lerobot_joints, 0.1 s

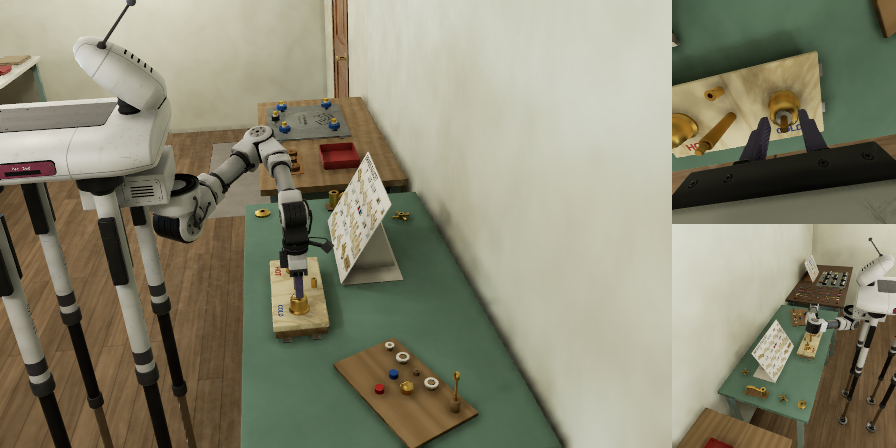R joints -54 106 89 140 79 78 95, 538 -91 113, 0 0 -100, -1 -100 0, 39. Torso joints 674. Base. Camera 474 -1448 1027, 11 88 -47, 99 -14 -3
{"j1.pos": -54.0, "j2.pos": 105.9, "j3.pos": 89.3, "j4.pos": 139.9, "j5.pos": 79.1, "j6.pos": 78.1, "j7.pos": 95.4, "grip.pos": 36, "t1.pos": 673.6, "forward.pos": 0.0, "left.pos": 0.0, "turn_left.pos": 0.0}

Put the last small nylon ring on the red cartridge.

{"j1.pos": -51.4, "j2.pos": 107.6, "j3.pos": 85.3, "j4.pos": 135.1, "j5.pos": 74.1, "j6.pos": 80.7, "j7.pos": 97.1, "grip.pos": 36, "t1.pos": 673.6, "forward.pos": 0.0, "left.pos": 0.1, "turn_left.pos": 0.0}
